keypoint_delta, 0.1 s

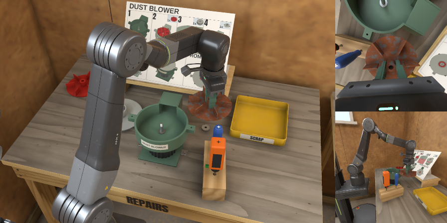R 122 816 870, 0 100 0, -26 0 97, 26. Base. Camera 997, -2 70 71, 100 3 0

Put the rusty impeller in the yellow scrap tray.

R550499515494500525507500477 B500500500
